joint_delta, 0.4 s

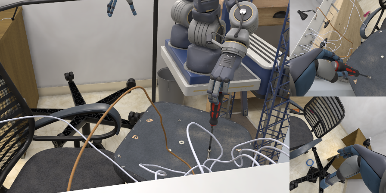R joints -19 -14 10 132 -29 32 50, 521 7 951, 0 0 -100, 100 0 0, 81, tips 13 -10 103, 18 89 104, 3 90 105, -11 90 102. L joints 41 16 -47 120 -108 -35 88, 338 581 876, 3 4 -100, -66 -75 -5, 22, tips 12 -20 104, 20 -53 105, 5 -55 105, -8 -36 47. Torso joints 359. Camera 651 1224 1289, -16 -84 -51, -98 18 1

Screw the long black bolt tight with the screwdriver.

R500500500501499499501500 L678624594311373099179485t501478494i499507498m500514493r500500500
